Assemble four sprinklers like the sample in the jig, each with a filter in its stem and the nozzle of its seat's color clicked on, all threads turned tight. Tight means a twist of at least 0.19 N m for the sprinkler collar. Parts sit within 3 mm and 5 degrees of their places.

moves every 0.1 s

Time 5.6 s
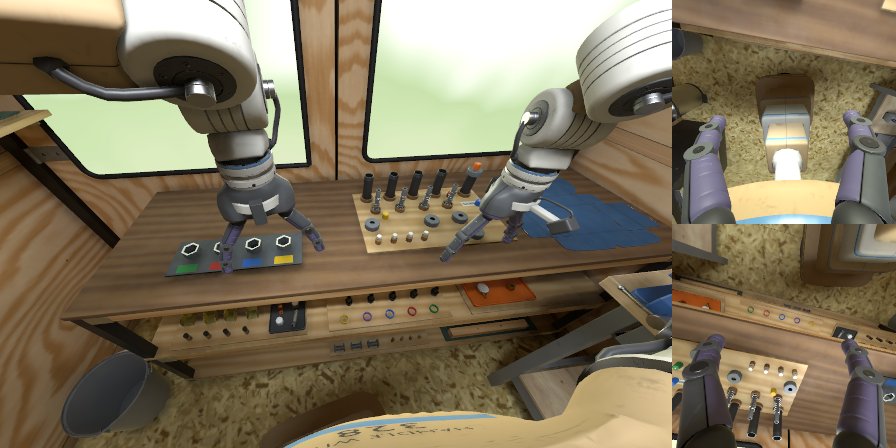C544 R570583321500600500405500469126t500426646i500574647e608491287 L476573307500600500595500531126t500575646i500426647e438494266 E482544

R499498499t500501500i500499500 L499499498
R499496498500498500500t500512500i500488500
R499493498500495500500
R500489499500491500500t500510499i500490499
R499486499500488500500t500507499i500490499
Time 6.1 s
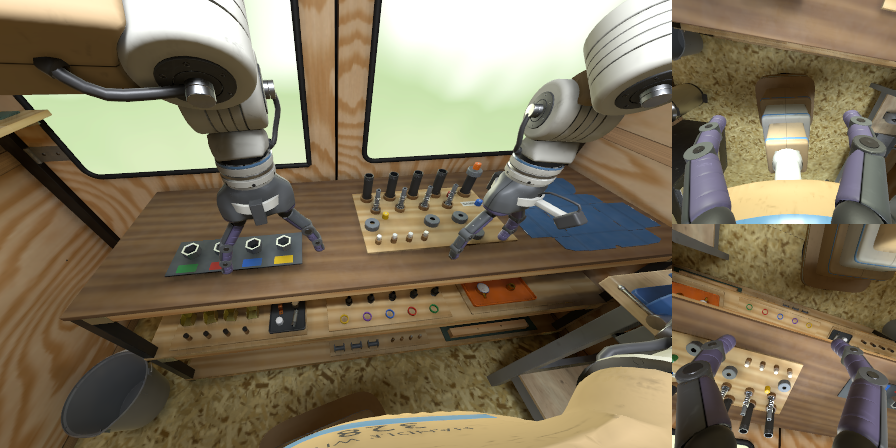C544 R570580321499600500408499461105t500439646i500560647e608490285 L476573307500600500595500531126t500575646i500426647e438494266 E482544

R499487499500488500500t500506500i500489500e501500499
R499489498500491500500t500506500i500488500e503504501
R500493498500494500500t500506500i500488500e502503502
Rt500507500i500488500e500501502
R499498499t500508500i500488500
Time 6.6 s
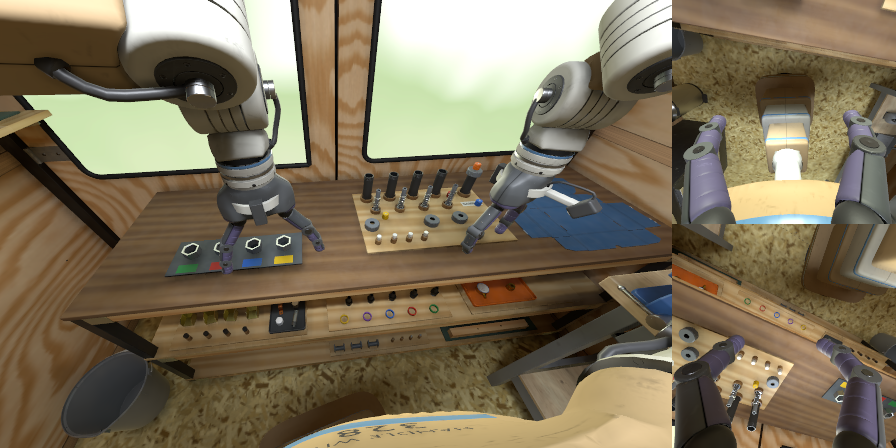C544 R570577321499600500413499450077t500449646i500543647e609490284 L476573307500600500595500531126t500575646i500426647e438494266 E482544

Rt500508500i500495500
Rt500508500i500495500
Rt500508500
Rt500508500
R499497497t500504500i500492499
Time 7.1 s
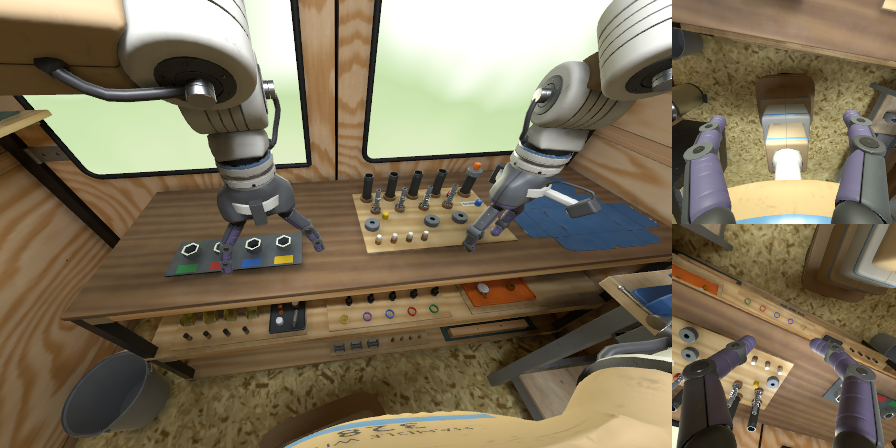C544 R570577321499600500413499450058t500462646i500536647e609490285 L476573307500600500595500531126t500575646i500426647e438494266 E482544

Rt500503500i500499500
Ri500501500
hold
hold
R499501498 L499501499
R499507498e496505499 L499508499e502510501
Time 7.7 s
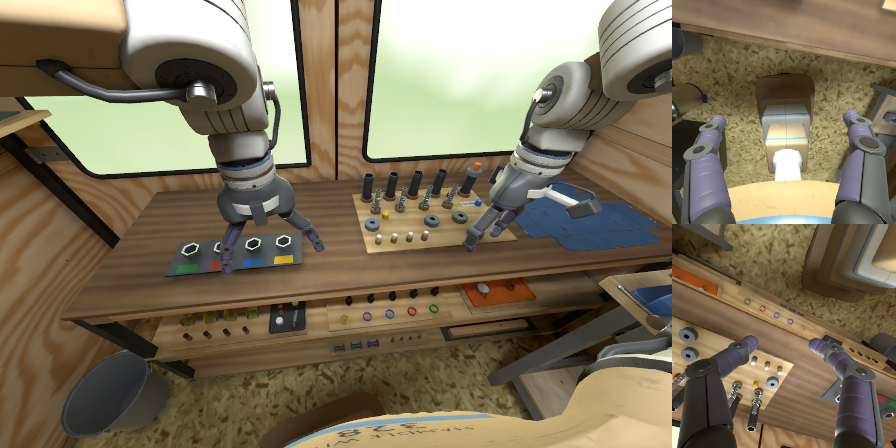C544 R570577321499600500413499450056t500463646i500536646e609490285 L476573307500600500595500531126t500575646i500426647e438494266 E482544

R499516499e494512498 L499517498e501519501
R500522499e495518498 L499523498e500524502
R500524498e497520501 L499524498e500525503
R499522498e497519500 L500522498e500523503
R499516498e497517498 L500517498e501520500
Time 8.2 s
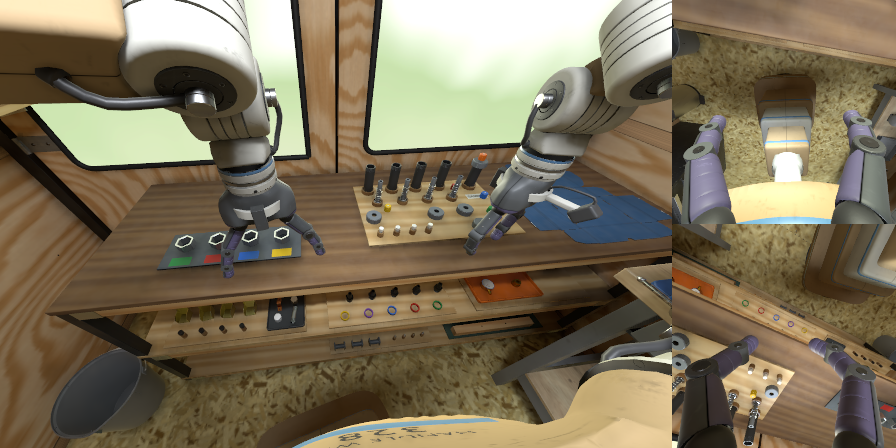C544 R570578320500600500413499450056t500463646i500536646e608487282 L476574306500600500595500531126t500575646i500426647e437494266 E482544

R499507499e497511497 Le502513499
Re498503499
hold
hold
hold
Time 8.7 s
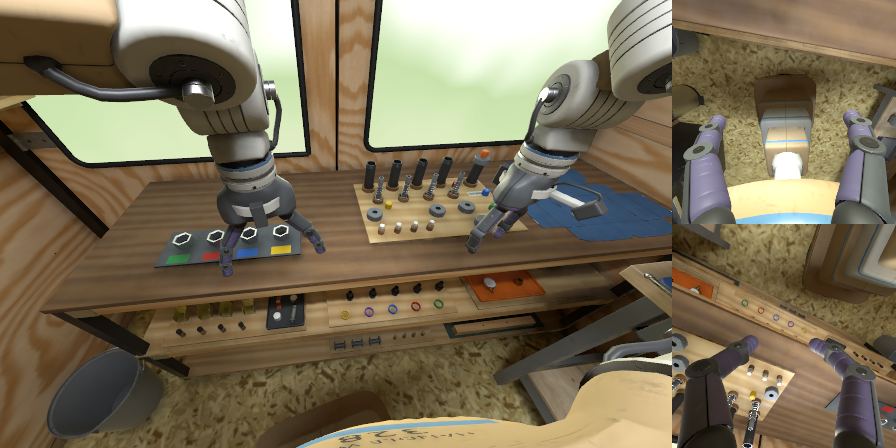C544 R570577320499600500413499450056t500463646i500536646e607487281 L477573306500600500595500531126t500575646i500426647e438494266 E482544

hold
B501499505
B502498514
B504497526
B506495538
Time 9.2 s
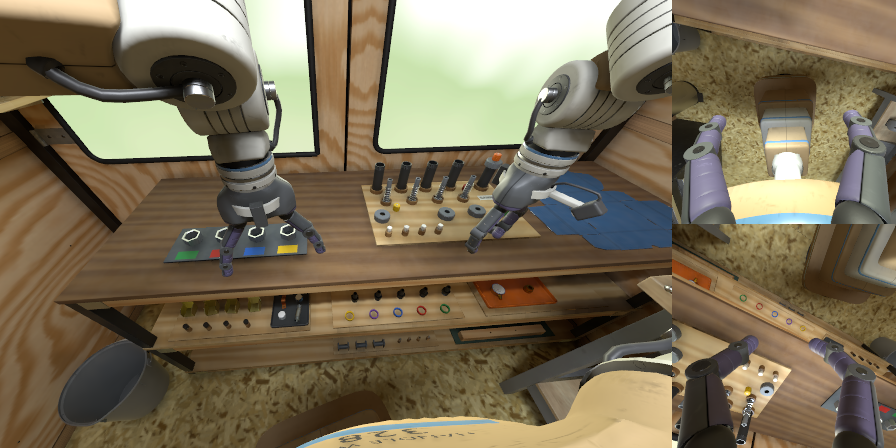C544 R570577320499600500413499450056t500463646i500536646e608487280 L476573306500600500595500531126t500575646i500426647e438494266 E482544

R499499499 B509494548
B511493559
B512492568
B512491573
B513490578
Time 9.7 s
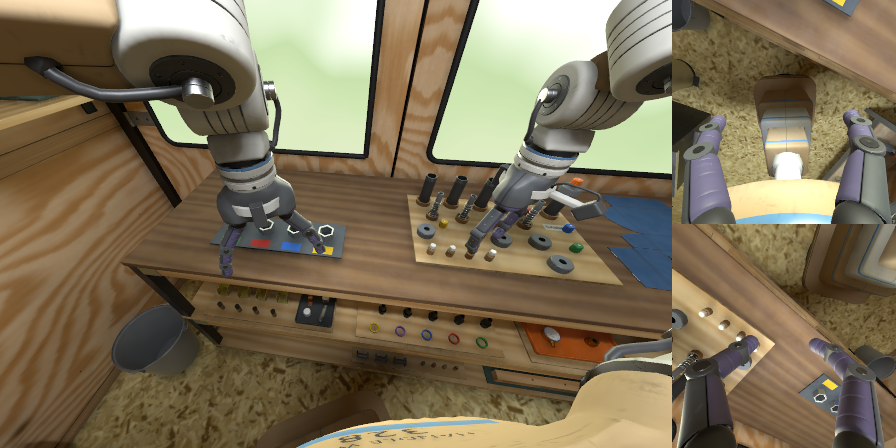C544 R570577320499600500413499450056t500463646i500536646e609487277 L476573306500600500595500531126t500575646i500426647e439494267 E482544

B514490582
B514490582
B514490581
B514490578
B513491573
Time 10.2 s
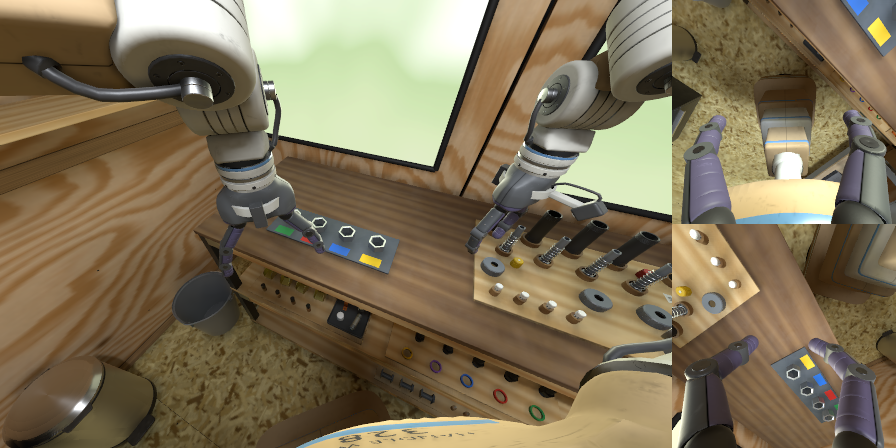C544 R570577320500600500413499450056t500463646i500536646e608487277 L476573306500600500595500531126t500575646i500426647e438494267 E482544

B511492566
B509493556
B508494547
B506495536
B504497524
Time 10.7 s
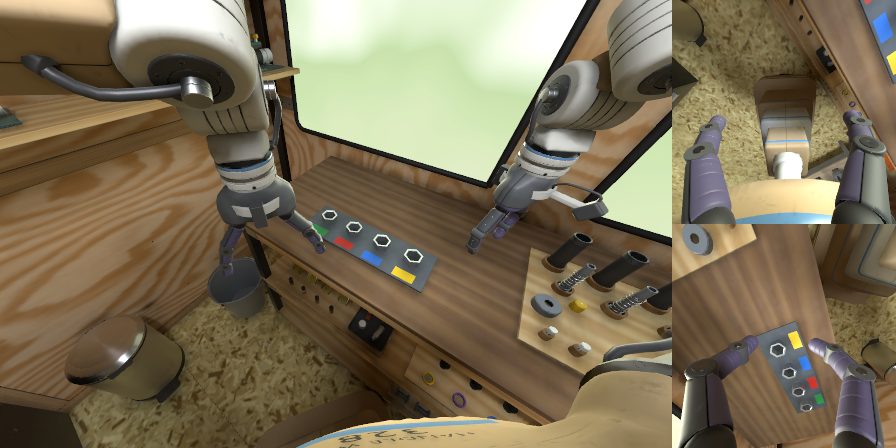C544 R570577319500600500413499450056t500463646i500536646e608487280 L477573306500600500595500531126t500575646i500426647e438494266 E482544

B502499511
hold
hold
hold
hold
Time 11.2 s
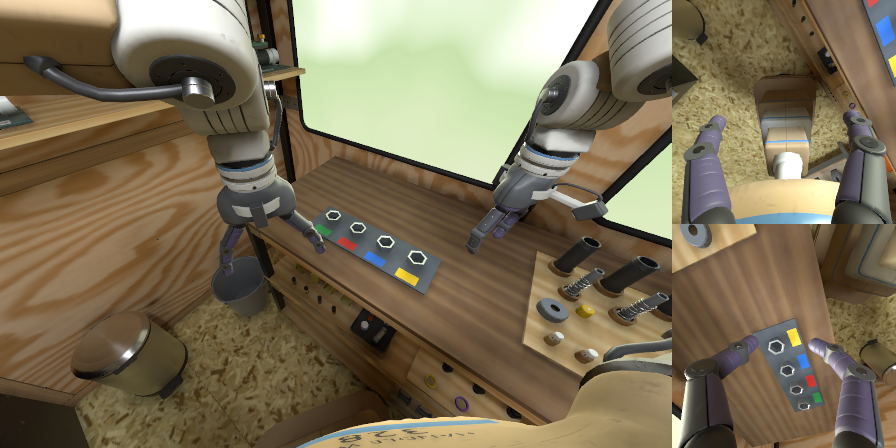C544 R570577320499600500413499450056t500463646i500536646e607487281 L477573306500600500595500531126t500575646i500426647e438494266 E482544

E495500
E474501
E442502
E410503
E392504
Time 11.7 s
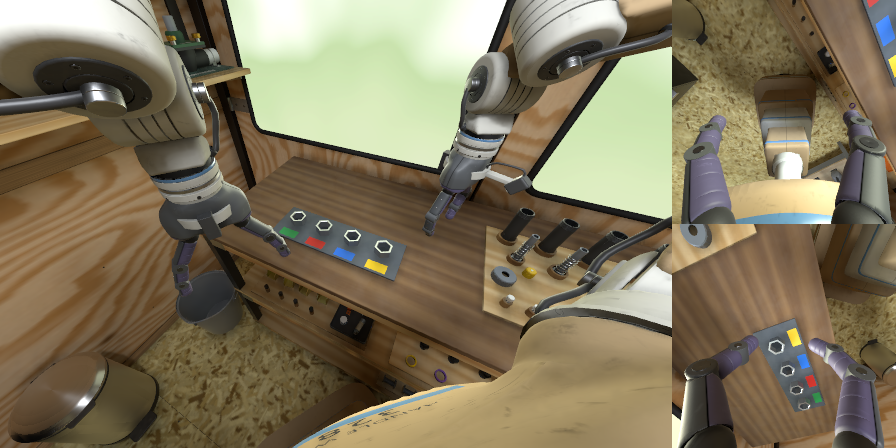C545 R547577334500600500428499431056t500463646i500536646e592487305 L459572298500600500585500552126t500575646i500426647e431494250 E468544

E393504
E416503
hold
hold
hold
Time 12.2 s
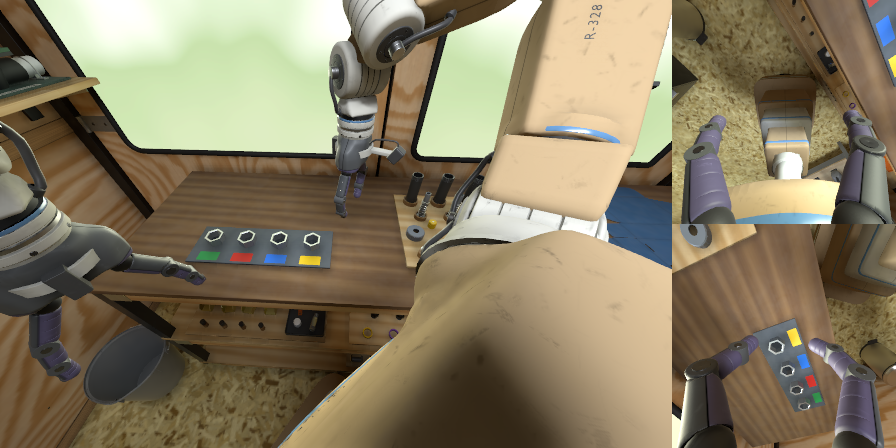C545 R508576343500600499456499410056t500463646i500536646e561486332 L438572280500600500562500578126t500575646i500426647e429494225 E448545

hold
hold
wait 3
R500498500500499501500
R500497505500498502500
R501496510501496503500e503500499
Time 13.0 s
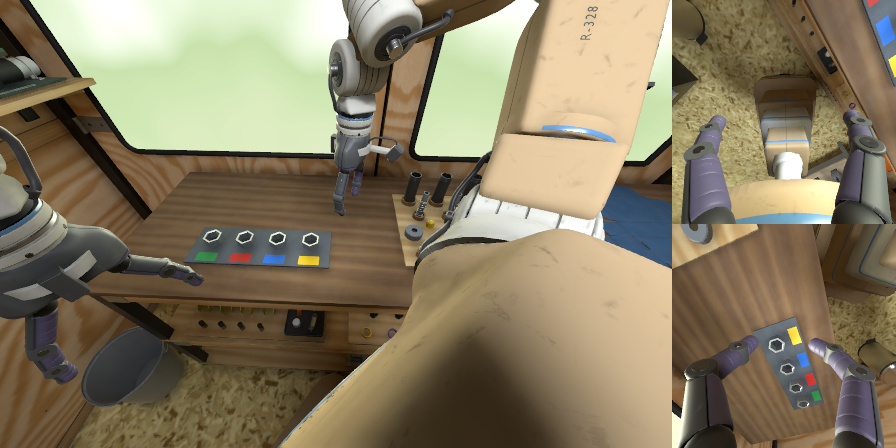C545 R508576345498600499458498409056t500463646i500536646e561487333 L438572279500600500562500579126t500575646i500426647e429494224 E448545

R501495516502493504500e504499498
R502494522503491505500e506500498
R504493527503489506500e509502498
R508492533505488506500e511503497
R513491539507486507500e513504497
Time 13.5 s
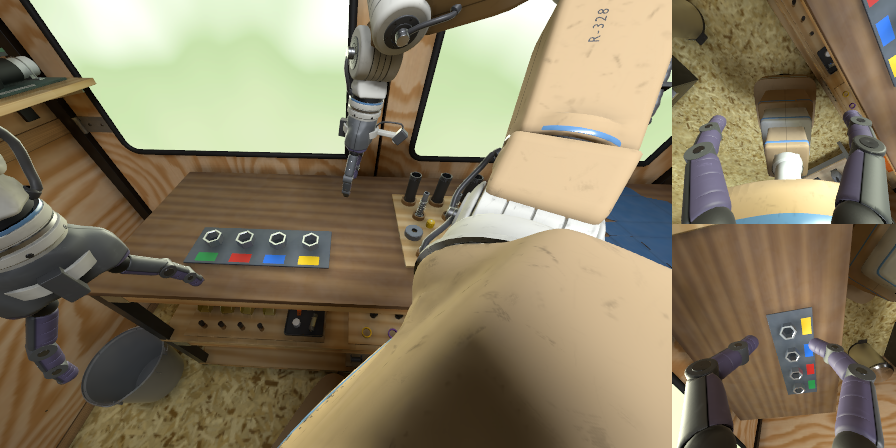C545 R510573360488599503476500403056t500463646i500536646e566487331 L438572279500600500562500579126t500575646i500426647e429494224 E448545

R519491545509485506500e515504496
R526491549512483506500e516504496
R534491552514482504500e518506495
R544491555517482502500e519507495
R553492553518482499500e519509495
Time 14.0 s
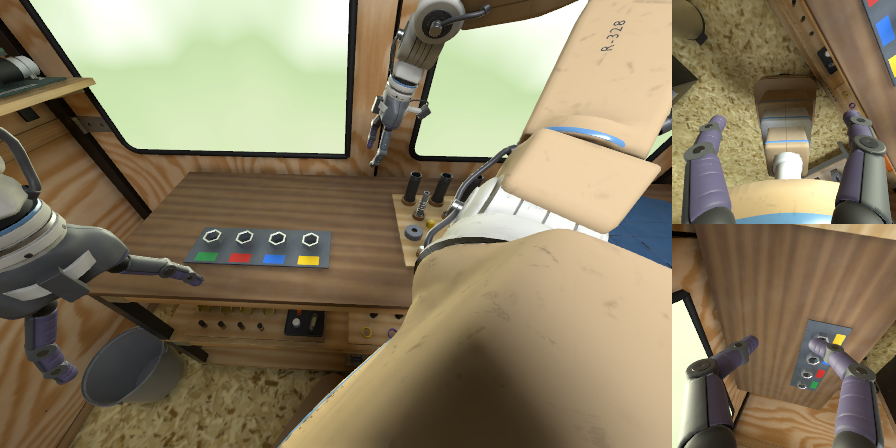C545 R527570387476595519506521403056t500463646i500536646e576490328 L438572279500600500562500579126t500575646i500426647e428494224 E448545

R563493551519481496500
R572496547520481492500
R580499541519482488500e519512495
R585501534518482485500e519513496
R589504526517482482500e519514496
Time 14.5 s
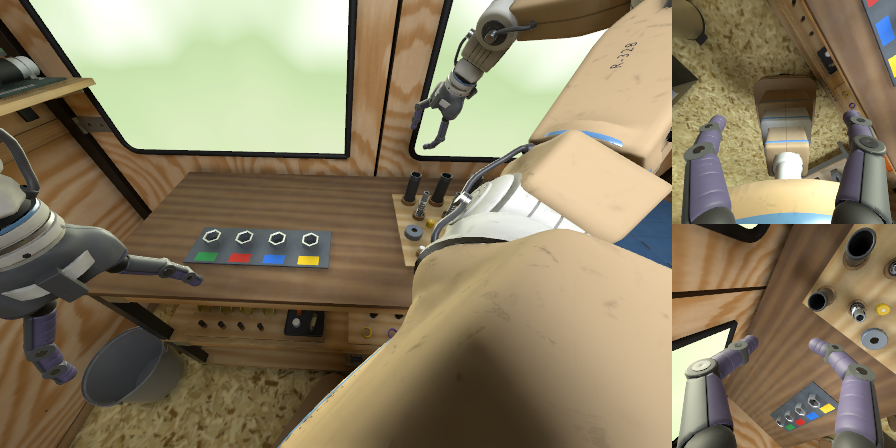C545 R566569410481589541543545422056t500463646i500536646e586496325 L438572279500600500562500579126t500575646i500426647e428494224 E448545

R591506518515483479500e518514495
R590507510512484477500e516515496
R585507503509485476500e514514497
R581508497506485476500e512514497
R572507492503486477500e510513498
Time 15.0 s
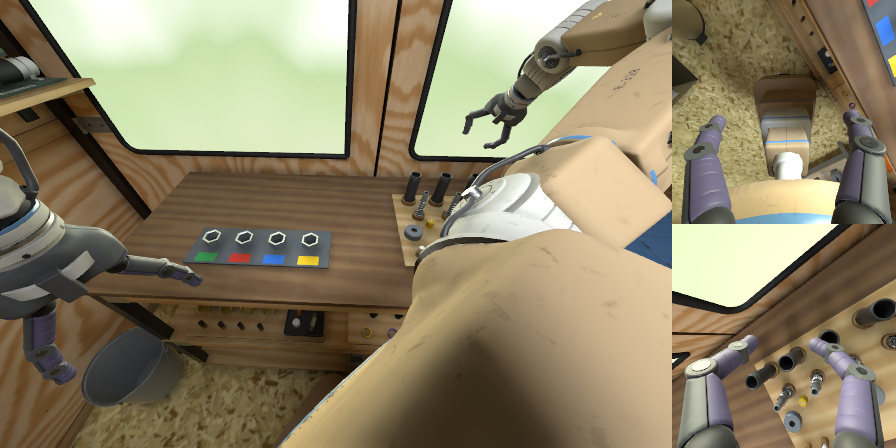C545 R611574414502585553579531447056t500463646i500536646e594503322 L438572279500600500562500579126t500575646i500426647e428494224 E448545

R566507489502487478500e509512499
R556505488500489480500e508511499
R546504488499491483500e507510500
R537503488499493486500e505508500
R528502490499495489500e503506501
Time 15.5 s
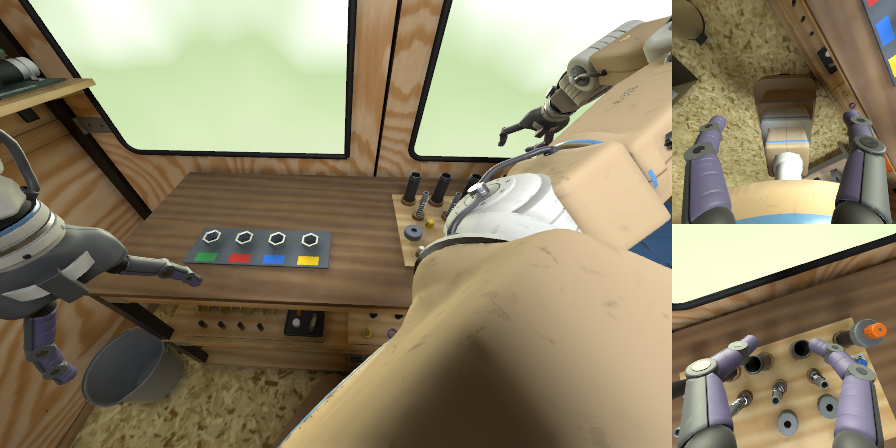C545 R637578409518582554592505462056t500463646i500536646e599508320 L437572279500600500562500579126t500575646i500426647e428494224 E448545

R519500492499497493500e502505502
R509499495499498496500
hold
hold
hold
hold
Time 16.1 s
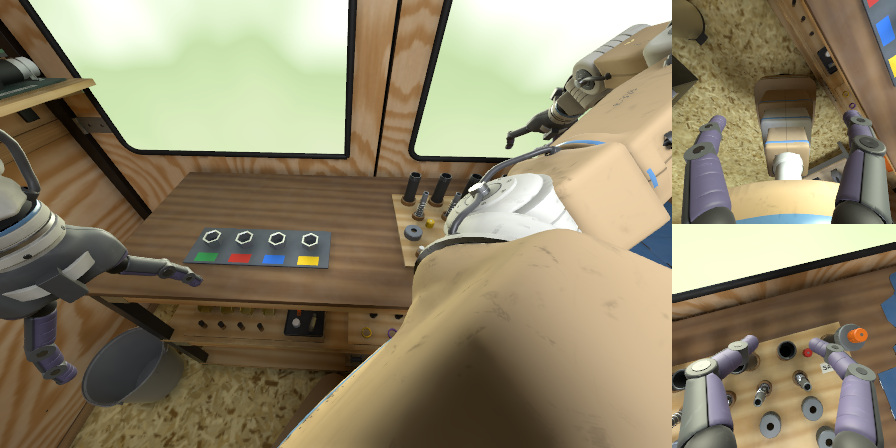C545 R640578408520582553594500465056t500463646i500536646e599508320 L437572279500600500562500579126t500575646i500426647e428494224 E448545

hold
R499498499
hold
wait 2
R500508498499500501500t500505500i500495500
R502518498498500501500
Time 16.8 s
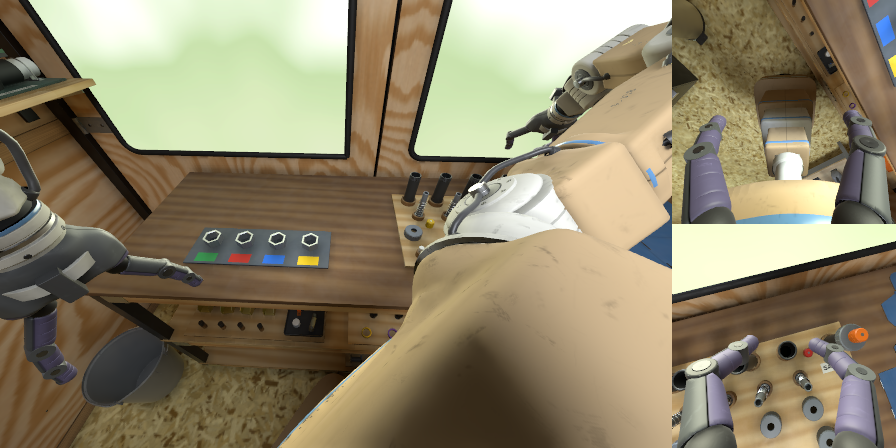C545 R640579408520583553594500465054t500464646i500535646e599509320 L437572279500600500562500579126t500575646i500426647e428494224 E448545

R503525498496500501500t500501500i500499500
R503528498496500502500t500507499i500490498
R503530497496500502500t500501500i500499500
R503530497496500502500t500507499i500490499
R502528497496501501500t500498500i500503501
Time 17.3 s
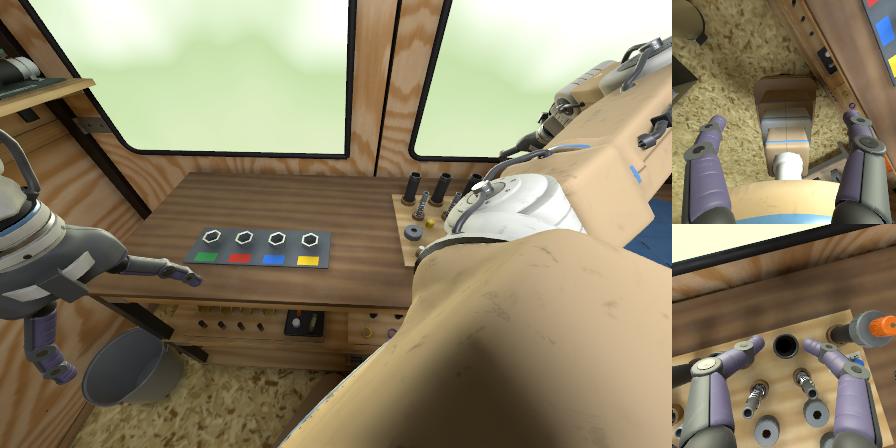C545 R641595407517587547594501465041t500471646i500528646e599518326 L437572279500600500562500579126t500575646i500426647e428494224 E448545

R502527498
R501522498499500500500t500497501
R500517498i500502500
R499509498
hold
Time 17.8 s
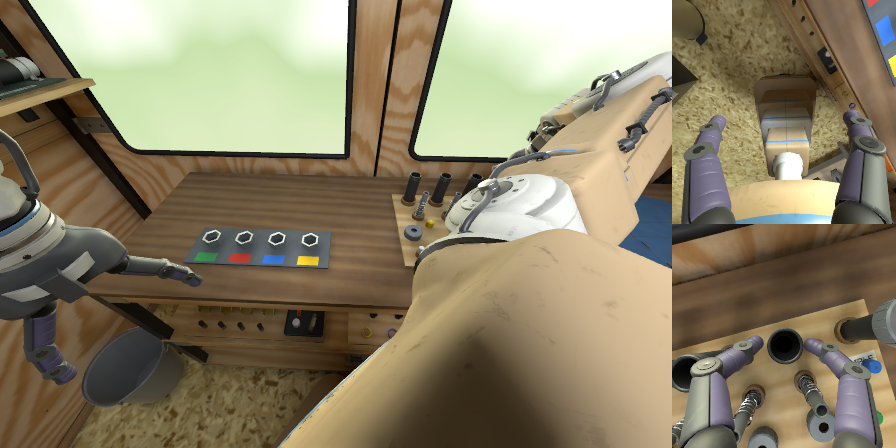C545 R642606407517588544593500465045t500469646i500530646e599525329 L437572279500600500562500579126t500575646i500426647e427494224 E448545

hold
hold
R501498498
R501498497
hold
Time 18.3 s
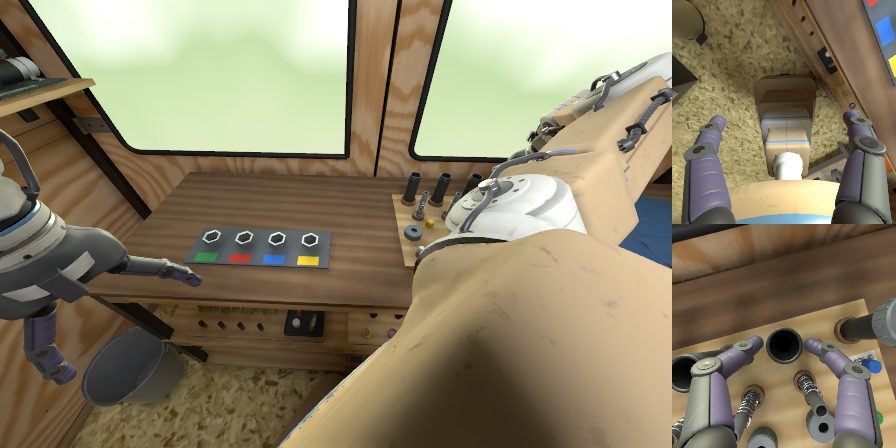C545 R642606407517588544593500464045t500469646i500530646e599525329 L437572279500600500562500579126t500575646i500426647e428494224 E448545

R500498497
hold
hold
Rt500506500i500495500
hold
Rt500506500
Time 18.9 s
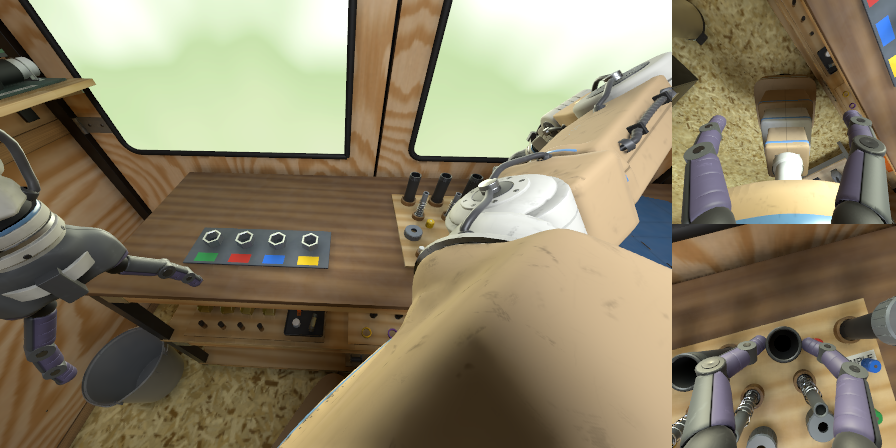C545 R642606406517588544593500464036t500474646i500527646e600525329 L437572279500600500562500579126t500575646i500426647e428494224 E448545

Rt500506500i500495500
Rt500506500
Rt500503499i500496499
Rt500508497i500487496
Rt500513494i500478492
R500497499t500515494i500477492
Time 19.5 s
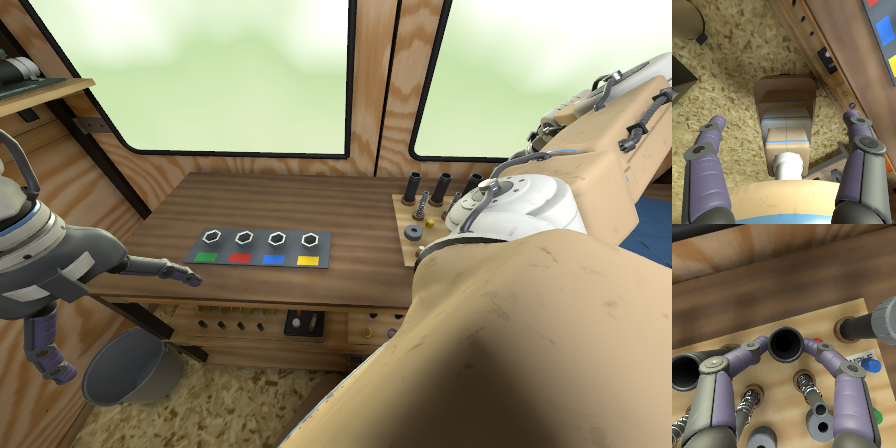C545 R642606406517588544593500464031t500477646i500525646e600525329 L437572279500600500562500579126t500575646i500426647e428494224 E448545

R500487498t500516495i500477492
R500474498t500515495
R500459498
R498450498
R492444496500499500500
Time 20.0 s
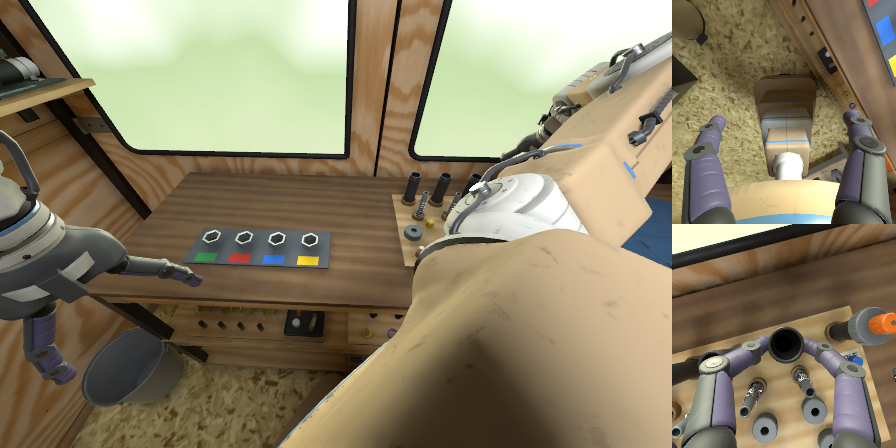C545 R642592406517588544593500464030t500478646i500524646e598517327 L437572279500600500562500579126t500575646i500426647e427494224 E448545

R484447495500497500500e492471491
R473453492500495500500
R463461490500493501500
R455470488500491501500
R450479487500490501500
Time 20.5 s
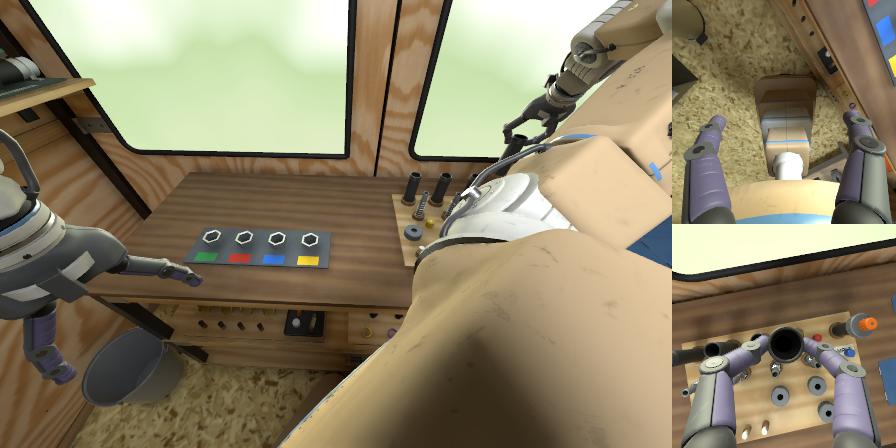C545 R627570403513588546596500474030t500478646i500524646e594499318 L437572279500600500562500579126t500575646i500426647e428494224 E448545

R448486486499490501500
R447492486499490501500
R446496487500490501500e498491486
R445498486500489501500e505499488
R445499486499489501500e511508492
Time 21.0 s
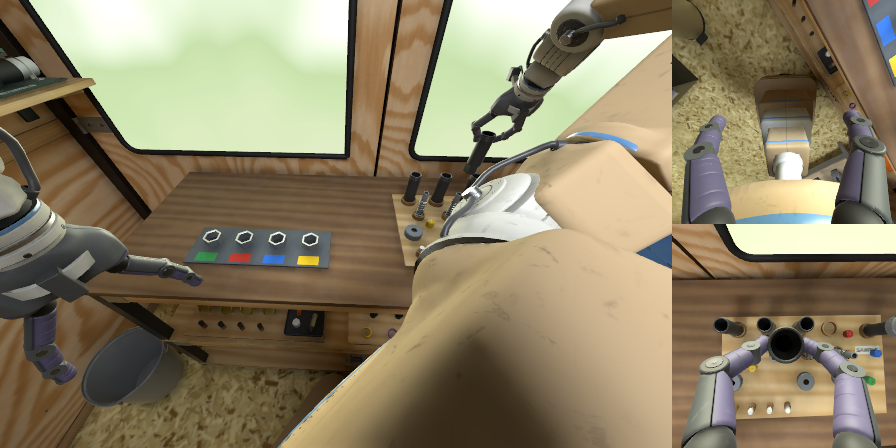C545 R599566397505588547600499491030t500478646i500524646e593491308 L438572279500600500562500579126t500575646i500426647e428494224 E448545

R445499486499489501500e514514498
R445499487500490501500e514518504
R445499487500490501500e512520510
R445499487499489501500e508520516
R446499486499489501500e501513519
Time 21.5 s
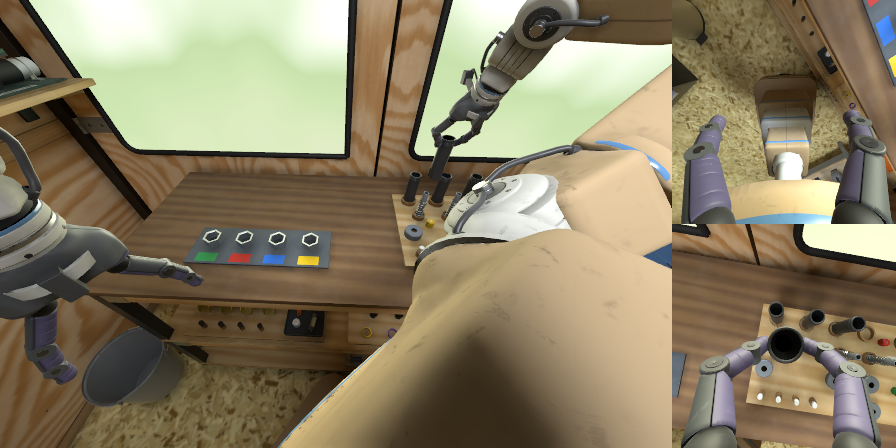C545 R570566391496588547600499510030t500478646i500524646e599499309 L438572279500600500562500579126t500575646i500426647e428494224 E448545

R446498487500490501500
R445498487500490501500
R445499486499489500500
R446499486499489500500
R447499486500490501500
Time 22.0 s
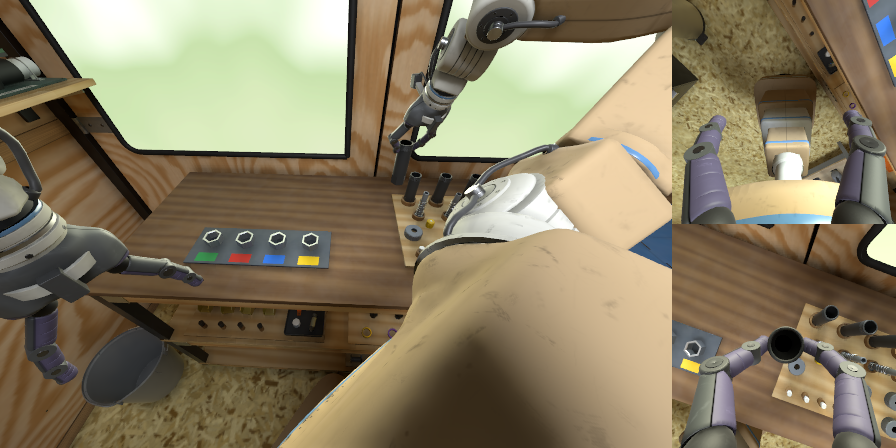C545 R542566384488588545596499528030t500478646i500524646e593498319 L438572279500600500562500579126t500575646i500426647e428494224 E448545

R447499485500490501500
R447498484500489501500
R446498483500489501500
R447498481500489501500
R449498479499490501500
